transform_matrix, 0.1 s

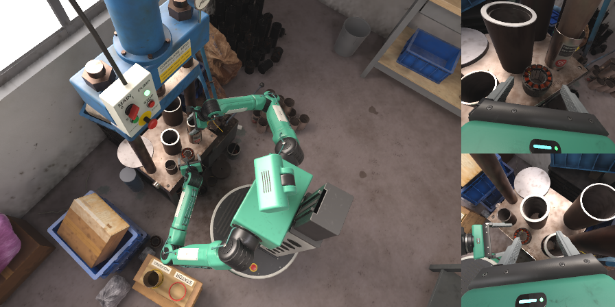R 590 -209 699, 45 31 -84, 65 -76 7, 75. L 540 -98 532, 56 -60 -57, -73 -69 0, 100. Base. Camera 134 360 2068, 13 -37 -92, -87 -49 7
right matrix: 0.614 0.651 0.446 0.590 0.578 -0.756 0.308 -0.209 0.537 0.069 -0.841 0.699; gripper: 0.075
left matrix: 0.397 -0.725 0.562 0.540 -0.413 -0.689 -0.596 -0.098 0.819 0.004 -0.573 0.532; gripper: 0.100
base: 0.000 0.000 0.000

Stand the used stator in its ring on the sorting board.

right matrix: 0.619 0.562 0.548 0.559 0.479 -0.824 0.304 -0.230 0.622 0.074 -0.779 0.696; gripper: 0.100
left matrix: 0.396 -0.725 0.564 0.559 -0.413 -0.689 -0.596 -0.119 0.820 0.003 -0.572 0.503
